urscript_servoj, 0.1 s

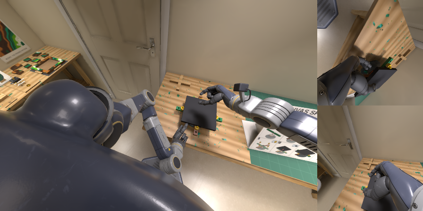R joints 41 97 -102 110 68 -23 86, 452 38 279, -18 67 -72, 96 26 1, 23, tips 15 20 124, 15 74 125, 6 43 74, -10 40 66, -21 39 60. L joints 11 45 -130 107 -15 -111 -69, 357 45 108, 99 -1 10, -10 -15 98, 55, tips 12 -19 124, 21 -88 126, 4 -89 125, -10 -42 60, -21 -40 55. Torso joints 631. Base. Head 34 57. Camera 91 37 679, 45 30 -84, 56 -83 0
servoj([0.7074, 1.6911, -1.7875, 1.9281, 1.1901, -0.4067, 1.5055]) # right
rq_move(193) # right
set_thumb([0.015, 0.020, 0.124]) # right
set_index([0.015, 0.074, 0.125]) # right
set_middle([0.006, 0.043, 0.074]) # right
set_ring([-0.010, 0.040, 0.066]) # right
set_little([-0.021, 0.039, 0.060]) # right
servoj([0.1958, 0.7906, -2.2629, 1.8693, -0.2602, -1.9444, -1.2004]) # left
rq_move(110) # left
set_thumb([0.012, -0.019, 0.124]) # left
set_index([0.021, -0.088, 0.126]) # left
set_middle([0.004, -0.089, 0.125]) # left
set_ring([-0.010, -0.042, 0.060]) # left
set_little([-0.021, -0.040, 0.055]) # left
set_torso([0.631])
set_base([0.000, 0.000, 0.0000])
set_head([0.5955, 1.0004])

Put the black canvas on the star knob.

servoj([0.8471, 1.7522, -1.8113, 2.0089, 1.3362, -0.3360, 1.3588]) # right
rq_move(192) # right
set_index([0.015, 0.073, 0.125]) # right
set_ring([-0.010, 0.041, 0.066]) # right
servoj([0.3060, 0.8646, -2.2781, 2.0761, -0.1568, -1.9203, -1.2645]) # left
set_thumb([0.012, -0.018, 0.124]) # left
set_index([0.022, -0.088, 0.126]) # left
set_ring([-0.010, -0.041, 0.060]) # left
set_torso([0.630])
set_base([0.000, 0.000, -0.0001])
